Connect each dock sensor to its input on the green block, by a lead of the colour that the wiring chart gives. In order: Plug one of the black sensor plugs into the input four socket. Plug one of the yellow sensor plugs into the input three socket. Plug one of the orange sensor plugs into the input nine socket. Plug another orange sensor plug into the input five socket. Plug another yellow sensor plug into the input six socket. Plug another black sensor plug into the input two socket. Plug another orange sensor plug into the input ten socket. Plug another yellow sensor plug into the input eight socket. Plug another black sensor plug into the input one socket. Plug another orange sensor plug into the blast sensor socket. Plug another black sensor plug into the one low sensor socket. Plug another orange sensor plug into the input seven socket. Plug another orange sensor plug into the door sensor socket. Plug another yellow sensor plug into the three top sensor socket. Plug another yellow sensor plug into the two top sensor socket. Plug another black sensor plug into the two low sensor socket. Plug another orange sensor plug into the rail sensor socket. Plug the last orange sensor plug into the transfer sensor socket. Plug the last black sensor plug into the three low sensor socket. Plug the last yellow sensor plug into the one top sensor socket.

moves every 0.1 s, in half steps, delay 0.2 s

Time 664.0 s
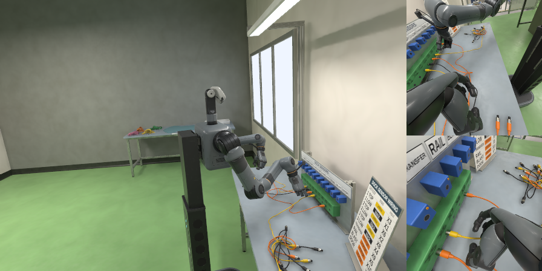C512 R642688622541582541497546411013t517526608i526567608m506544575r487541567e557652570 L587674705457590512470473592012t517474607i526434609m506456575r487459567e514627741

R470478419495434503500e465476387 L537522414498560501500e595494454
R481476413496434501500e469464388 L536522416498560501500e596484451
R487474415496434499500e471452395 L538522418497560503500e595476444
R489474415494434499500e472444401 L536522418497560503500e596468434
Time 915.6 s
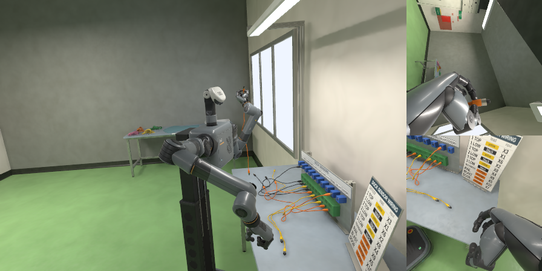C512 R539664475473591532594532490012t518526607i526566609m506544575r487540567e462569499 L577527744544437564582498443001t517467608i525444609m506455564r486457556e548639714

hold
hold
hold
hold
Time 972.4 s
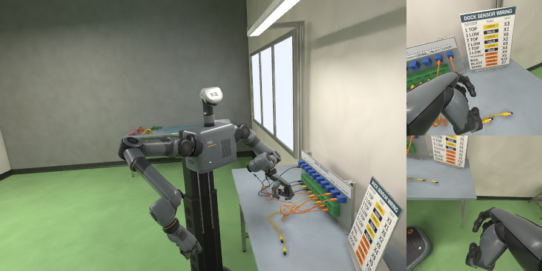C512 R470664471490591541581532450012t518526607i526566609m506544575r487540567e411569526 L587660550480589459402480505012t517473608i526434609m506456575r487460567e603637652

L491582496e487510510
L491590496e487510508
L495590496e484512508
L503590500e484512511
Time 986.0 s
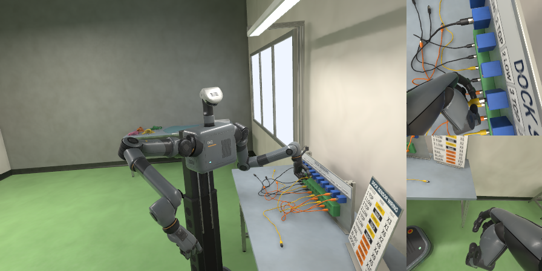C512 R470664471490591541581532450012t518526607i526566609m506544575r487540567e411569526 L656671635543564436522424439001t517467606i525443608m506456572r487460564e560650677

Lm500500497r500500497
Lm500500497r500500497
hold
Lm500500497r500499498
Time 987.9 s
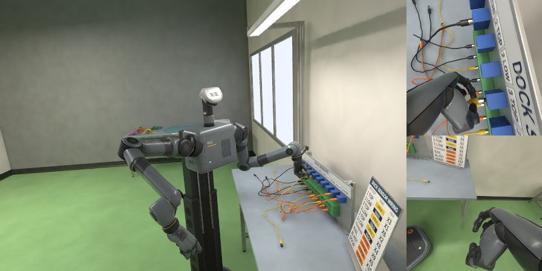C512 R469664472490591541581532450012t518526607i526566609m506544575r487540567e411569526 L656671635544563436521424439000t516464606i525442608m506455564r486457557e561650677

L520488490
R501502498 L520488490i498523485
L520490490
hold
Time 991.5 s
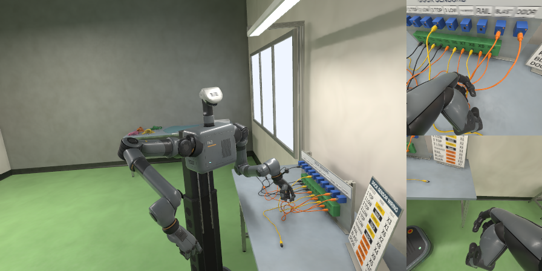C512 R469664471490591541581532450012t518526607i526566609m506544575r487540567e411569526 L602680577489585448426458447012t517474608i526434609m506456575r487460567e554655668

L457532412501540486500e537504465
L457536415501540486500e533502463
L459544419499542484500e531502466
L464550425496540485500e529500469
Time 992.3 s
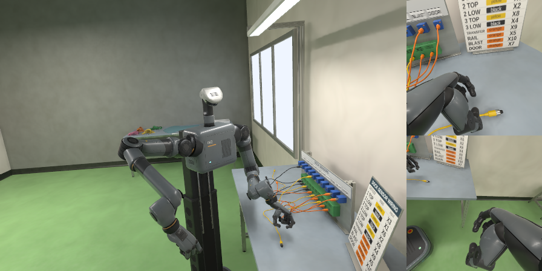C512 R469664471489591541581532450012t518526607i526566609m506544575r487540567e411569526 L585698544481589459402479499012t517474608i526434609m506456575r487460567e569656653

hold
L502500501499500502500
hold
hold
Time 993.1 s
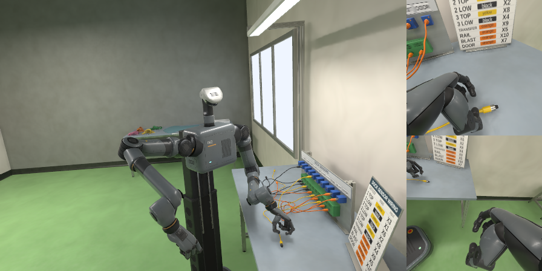C512 R470664471490591541581532450012t518526607i526566609m506544575r487540567e411569526 L584704541480589459402480504012t517474608i526434609m506456575r487460567e569656652

L492536487e501502486
L498530496e505500494
L500518500
L499506502
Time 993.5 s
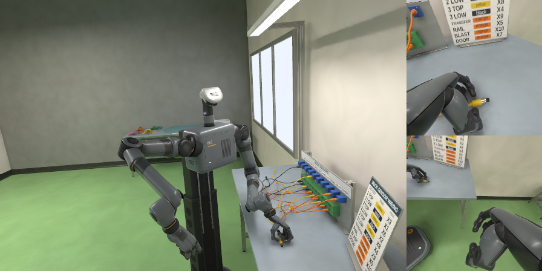C512 R469665471490591541581532450012t518526607i526566609m506544575r487540567e411569526 L581712537480589459402480505012t517474608i526434609m506456575r487460567e568657647

hold
L499506502
Li500500501
L499504502502502501500t500496500i499504501
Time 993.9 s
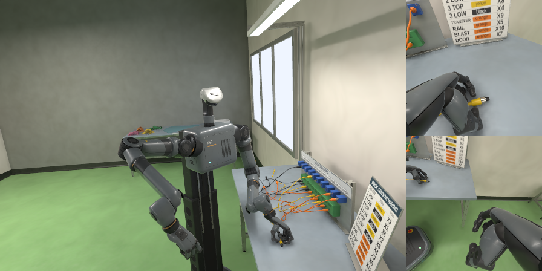C512 R469664471490591541581532450012t518526607i526566609m506544575r487540567e411569526 L581713537480589459402481505012t517474608i526434608m506456575r487460567e568657647

L499500502
Lt500496500i499504501
L500502500i499505500
Lt500498500i499505500
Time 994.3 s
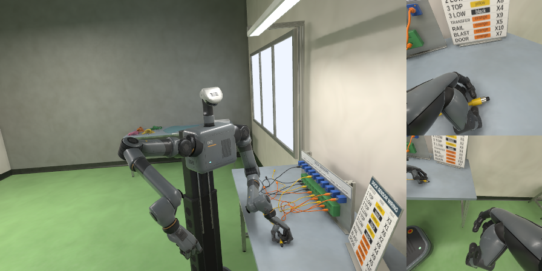C512 R469664471490591541581532450012t518526607i526566609m506544575r487540567e411569526 L581713537480589459402480506007t517470608i525438609m506456575r487460567e568657647

Lt500498500i499505500
L500502500t500501500i500501500
Lt501495498i500505498m500500498r500500498
Lt501490495i499509495m500500497r500500497
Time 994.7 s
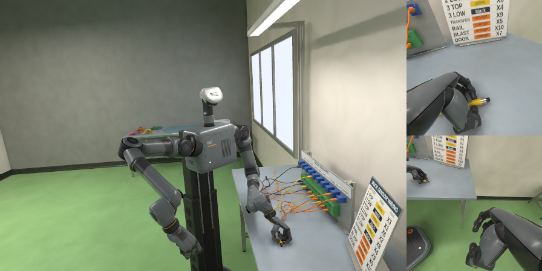C512 R469664471490591541581532450012t518526607i526566609m506544575r487540567e411569526 L581713537479589459402480506003t517469608i525443609m506456575r487460567e568657647

Lt502487494i499511493m500500497r500500497
L497482500t502490496i499509495m500500497r500500497
L496456502t502492497i499508496m500500497r500500497
L489438517500492503500t502494498i500506497m500500497r500500497
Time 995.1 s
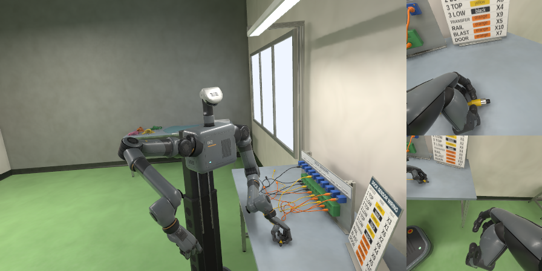C512 R469664471490591541581532450012t518526607i526566609m506544575r487540567e411569526 L581713537479589460402480506000t516467607i525444608m506456572r487460564e568657647

L482432537502480504500t502495498i500505497m500500497r500500497
L477446563504472505500t502493498i499507497m500500497r500500497e467502537
L477470586504468505500t502492497i499508496m500500497e463498555
L483486598502468507500t502491496i499509495m500500497r500499498e460492570
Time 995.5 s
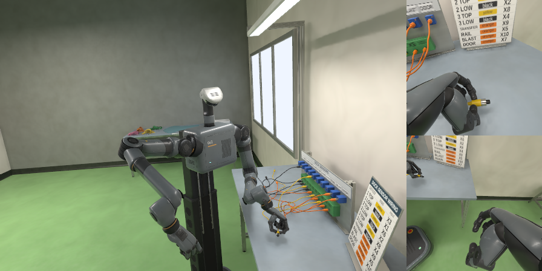C512 R470664471490591541581532450012t518526607i526566609m506544575r487540567e411569526 L578700542481589458403478497001t516467607i525444609m506456568r487460560e565657650

L491492601502470507500t503489495i499510494m500500497e459486574
L495494602502470507500t503487495i499512493m500499498e459480574
L497496600502468507500r500499499e459474574
L498500599502468507500e460470573
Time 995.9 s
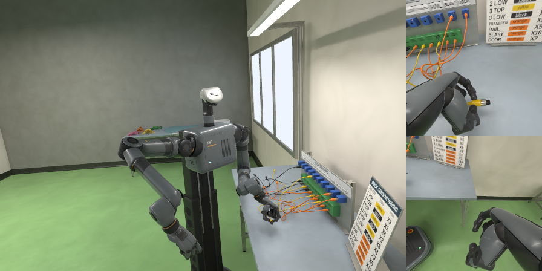C512 R469664471490591541581532450012t518526607i526566609m506544575r487540567e411569526 L575696563487589456407473474000t515467607i525445609m506456564r487459558e557656664

L500504596502470507500t504487494r500499499e461466571
L503512592501470508500e462462567
L505520589500470507500e464458561
L509526587500470507500t504489496i499511494r500499499e465456556
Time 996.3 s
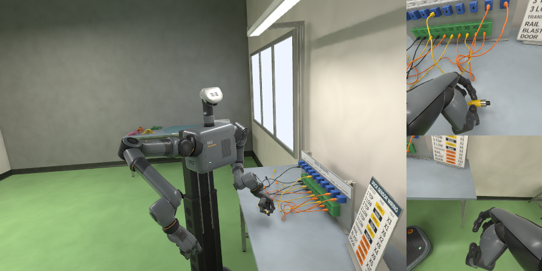C512 R469664471490591541581532450012t518526607i526566609m506544575r487540567e411569526 L575696584492589454417469453000t515466607i525445609m506455563r487458557e548649681

L515528586500470507500t503493497i499507496e467454550
L522526587500470507500t503494498e472452547
L529526590498470506500e475450543
L543520593498470506500e480452540
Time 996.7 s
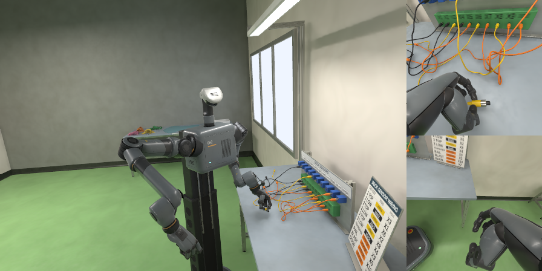C512 R469664471490591541581532450012t518526607i526566609m506544575r487540567e411569526 L577702603498588453432464436000t515466608i525445609m506455564r486457556e541639694

L556510595498470506500t503493497e483454535
L574496591498470506500t503492496i499508495e493460530
L591484589498470506500t503490496i499509495e503468522
L603464586498470506500t503489495i499511494e509474517
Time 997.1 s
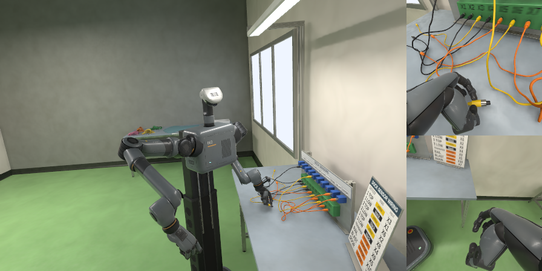C512 R469664471490591541581532450012t518526607i526566609m506544575r487540567e411569526 L588705623504587451450460424001t515467608i525445609m506455564r486457556e536629703

L610446586498470506500t503488495i499512493e493494502
L605428587496470505500t504487494i499513492e477516485
L592416587496468505500t504486494e471536468
L571412582498468503500e486534472
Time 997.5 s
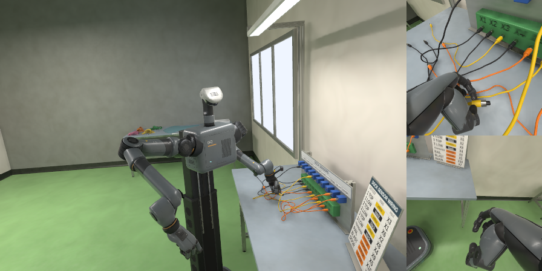C512 R470664471490591541581532450012t518526607i526566609m506544575r487540567e411569526 L611696643511586450470455416000t515467608i525445610m506455564r486457556e536623706

L553418573496470505500e511510496
L538426562495470504500e518500506
L527438551495470504500e514502501
L524454541495470504500
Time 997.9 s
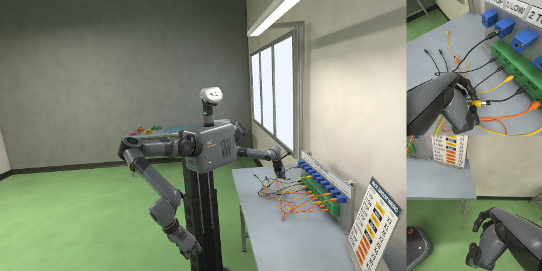C512 R469664471490591541581532450012t518526607i526566609m506544575r487540567e411569526 L626677659520585451492451413000t515466608i525445610m506455564r486457556e533628702

L530468533495470504500
L545484524495470504500
L559500515496470502500
L565510507496474502500
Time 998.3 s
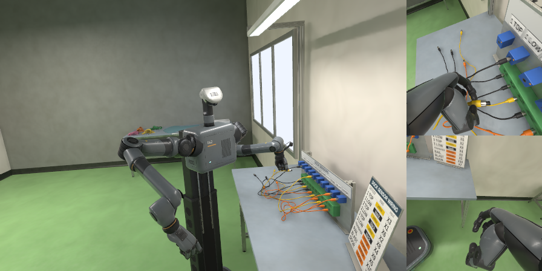C512 R469664471490591541581532450012t518526607i526566609m506544575r487540567e411569526 L632668668529583453513447416000t515466608i525445610m506455564r486457556e537630701

L564514501494480501500
L556510500497488500500e554508491
L544504498
L526500499t505487494
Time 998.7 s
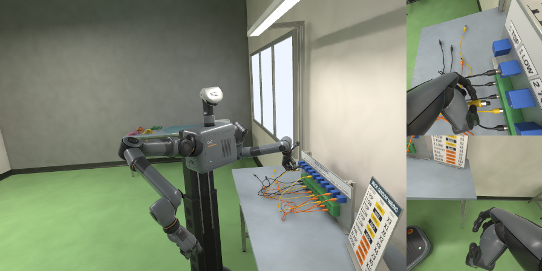C512 R470664471489591541581532450012t518526607i526566609m506544575r487540567e411569526 L646671669536582455528444422000t515466608i525445610m506455564r486457556e551636697

Lt504491496i499509494
Lt504494497i500507496
L500500500
hold
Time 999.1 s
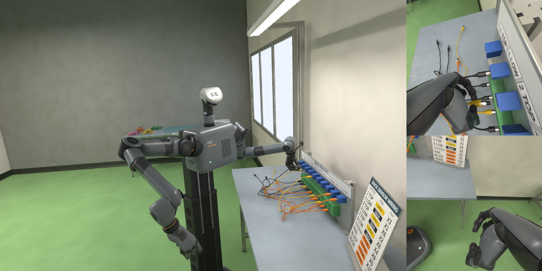C512 R469664471490591541581532450012t518526607i526566609m506544575r487540567e411569526 L651671669536582456529445422000t515466608i525445610m506455564r486457556e557636697

hold
hold
hold
L506500499500494503500
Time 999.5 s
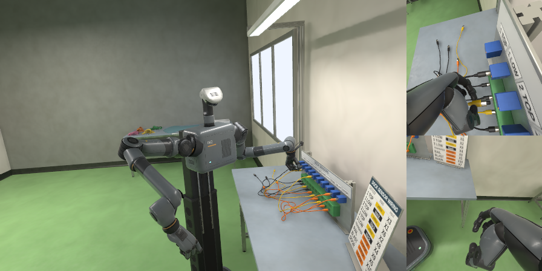C512 R469664471490591541581532450012t518526607i526566609m506544575r487540567e411569526 L651671669536582456529445422001t516467608i525445610m506455564r486457556e557636697

L511500498501492506500
L514500498499494504500
L514500498
L514498501
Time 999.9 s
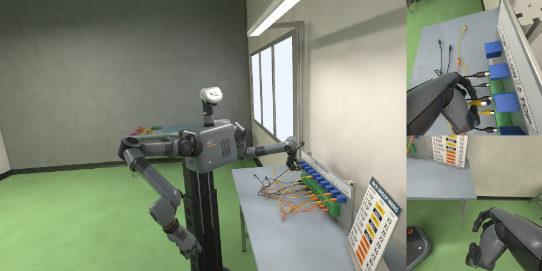C512 R469664471490591541581532450012t518526607i526566609m506544575r487540567e411569526 L653671669536583457533446423001t516467608i525445610m506455564r486457556e559637696

L513498500
L509500502
Lt503491496i499508495
L506500499t503490496i499509494
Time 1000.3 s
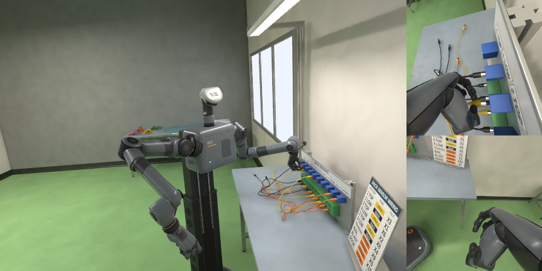C512 R469664471490591541581532450012t518526607i526566609m506544575r487540567e411569526 L655671669536583457534446423001t515467608i525445610m506455564r486457556e562637695

Lt503489496i499510494
Lt504488495i499511493
Lt504487494i499512492
Lt505487494i499513492
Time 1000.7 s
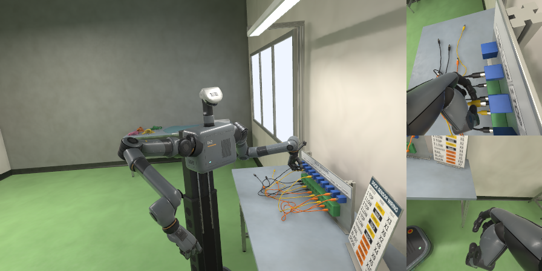C512 R469664471490591541581532450012t518526607i526566609m506544575r487540567e411569526 L655671669536583457534446423000t515467608i525445610m506455564r486457556e563637695

hold
hold
hold
hold
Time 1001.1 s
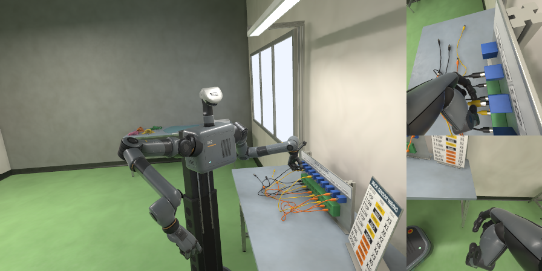C512 R469664471490591541581532450012t518526607i526566609m506544575r487540567e411569526 L655671669536583457534446423000t515466608i525445610m506455564r486457556e563637695

L504498498501500496500t506481490i499518487r500500501
L504494495500500490500t506477487i498521484
L506492495500502487500i498521483
L510492493500502487500
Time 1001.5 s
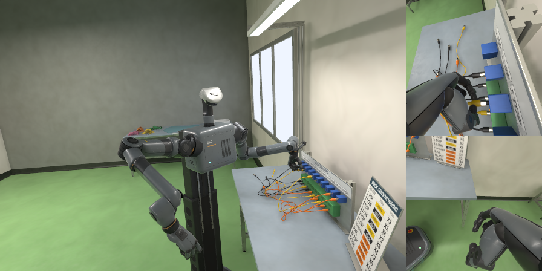C512 R469664471490591541581532450012t518526607i526566609m506544575r487540567e411569526 L655671669538582458533445423000t515466608i525445610m506455564r486457556e562637695

L514490491499500484500i498522483
L518490489501500483500
L518492489500502487500
L517492491
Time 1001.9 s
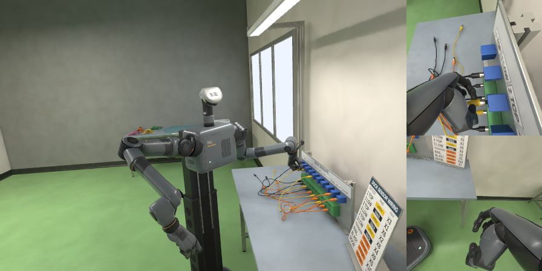C512 R469664472490591541581532450012t518526607i526566609m506544575r487540567e411569526 L656670669545578457528442423000t513464607i525443611m506455564r486457557e559638695

L517494491
hold
hold
R502502497
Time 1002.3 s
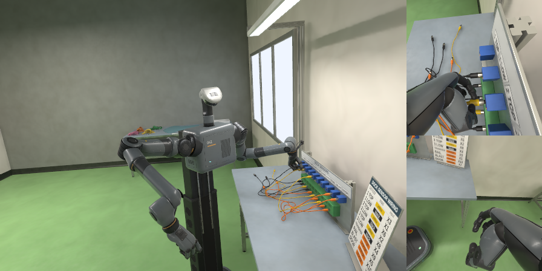C512 R469664472490591541581532450012t518526607i526566609m506544575r487540567e411569526 L657670669547577457527441424000t512463607i525443611m506455564r486457557e558638695

hold
hold
R504502498 L509494492
hold
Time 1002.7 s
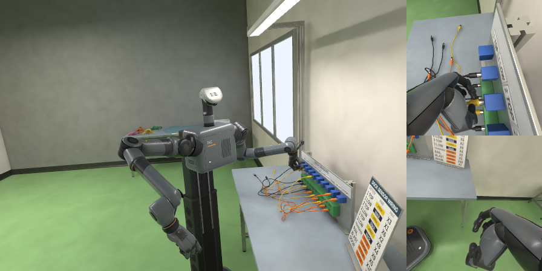C512 R469664472490591541581532450012t518526607i526566609m506544575r487540567e411569526 L658670669548577457526441423000t513463607i525443611m506455564r486457557e558638695

Lt508479488i498525481
hold
hold
hold
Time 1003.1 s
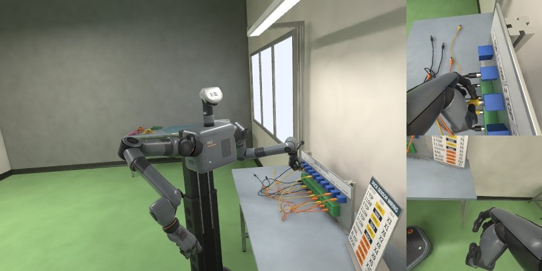C512 R469664472490591541581532450012t518526607i526566609m506544575r487540567e411569526 L658670669548577457526441423000t513463607i525443611m506455564r486457557e558638695

hold
Lt508479487i498524482
L501496496t507482489i498522483m500500501r500501501
L494498501t506494496i499510492m500501505r500502504
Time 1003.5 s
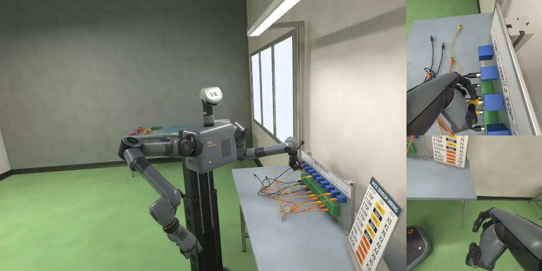C512 R469664472490591541581532450012t518526607i526566609m506544575r487540567e411569526 L658670669548577457526441423000t513463607i525442611m506455564r486457557e558638695

L493500500t504506501i501496497m500501510r500502507
L493498500t503510501i501491498e494494508
L484490505t503511501i501490499m500500506r500500506
R500498500 L473484509t502506500i501494500r500501504
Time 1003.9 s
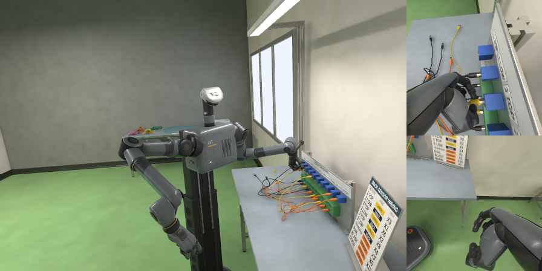C512 R470664471489591541580532450012t518526607i526566609m506544575r487540567e411569527 L658670668548576457525441423001t516466607i525441609m506456571r487459562e557638695

L463474509502504501500t501502500i500499500
L460464507502510501500t500499500
L462472504503524500500
L466484502503538500500
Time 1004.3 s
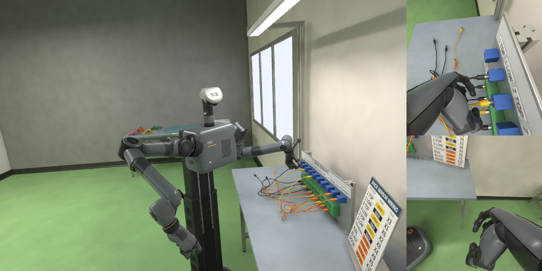C512 R470664471490591541581532450012t518526607i526566609m506544575r487540567e411570527 L651665670547577456523442422013t518474608i526433609m506456575r487460567e553637697

L466492502504550501500e458466529
R499500502 L465494503506560499500e454458531
L464496511505564496500e450476512
L464498521505562496500e452506486
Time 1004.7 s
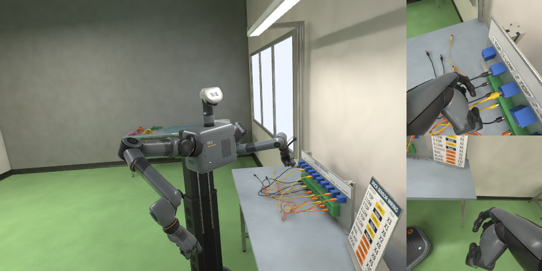C512 R470664471490591541581532450012t518526607i526566609m506544575r487540567e411570526 L643662670531578446498444417012t518473608i526434609m506456575r487460567e544631702

L470502530505562496500e460516480
L475504533505564496500e473514482
L481506538505564496500e485514483
L484508541504564495500e494508491
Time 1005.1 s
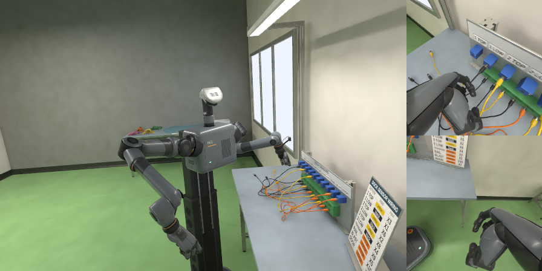C512 R469664471490591541581532450012t518526607i526566609m506544575r487540567e411569526 L635662675506580440459447426012t517473608i526434609m506456575r487460567e534630701

L486508542504566495500e497490508
L486508542504564495500e506492509
L489506542502564494500e513500502
L490508540500564493500e517492511
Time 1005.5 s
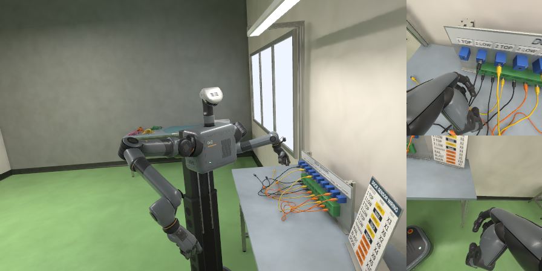C512 R470664471490591541581532450012t518526607i526566609m506544575r487540567e411569526 L630663684480582446427451453012t517473608i526434609m506456575r487460567e532631700

L491508541500564493500e517480521
L490508543502564494500
L490506543500564493500
L491508541499564494500
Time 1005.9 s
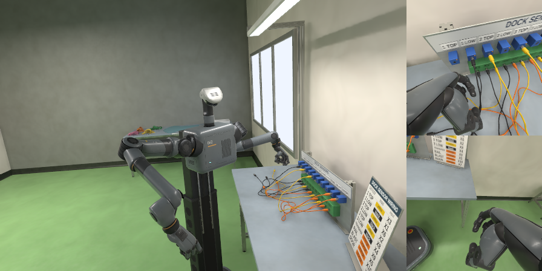C512 R469664471490591541581532450012t518526607i526566609m506544575r487540567e411569526 L627665693461583461411455493012t517473608i526434609m506456575r487460567e535629702

L490508540498564496500
L490508540496564495500
L491508541496564495500
L491508541496564495500
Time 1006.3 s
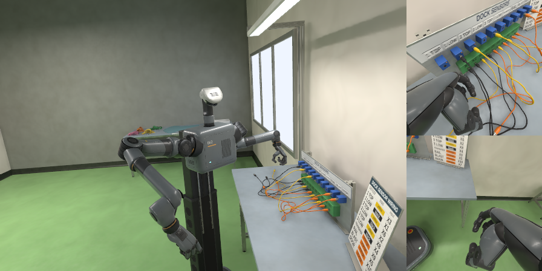C512 R469664471490591541581532450012t518526607i526566609m506544575r487540567e411569526 L624667703450584482417458536012t517473608i526434609m506456575r487460567e541624707

L490510540496564495500
L490512540497564498500
L490512540497564498500e533470513
L491514538495564496500e532472511
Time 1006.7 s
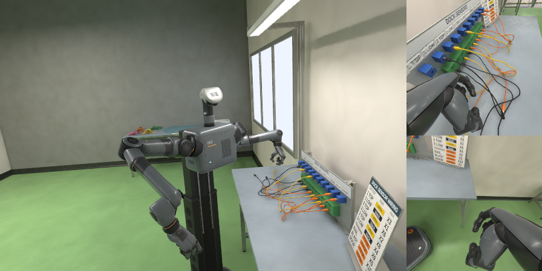C512 R469664471490591541581532450012t518526607i526566609m506544575r487540567e411569526 L622669713449586504442463573012t517473608i526434609m506456575r487460567e549619710

L488516539496564499500
L488518539496564499500
L488518539494564501500
L489522537496564502500
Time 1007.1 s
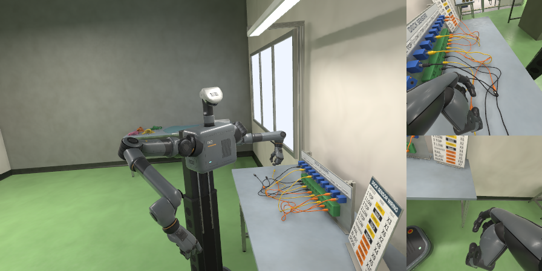C512 R469664471490591541581532450012t518526607i526566609m506544575r487540567e411569526 L620672722456587523483466593012t517473608i526434609m506456575r487460567e556614712

L489526534496564502500
L489530532496564502500
L489534527496564502500
L491538521498564503500
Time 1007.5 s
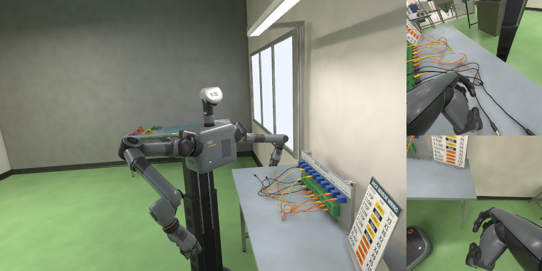C512 R470664471490591541581532450012t518526607i526566609m506544575r487540567e411569526 L618677731470588538529471591012t517473608i526434609m506456575r487460567e560612712

L493542515498564503500
L494544511498564503500
L495544506499564504500
L496546502499562504500e493504500
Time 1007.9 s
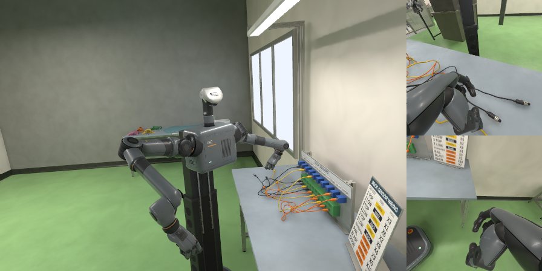C512 R469664471490591541581532450012t518526607i526566609m506544575r487540567e411569526 L617686735488588545569475568012t517473608i526434609m506456575r487460567e562611712

L496544499499558504500
L496540499499554504500
L497540500500544503500
L500538500500530503500
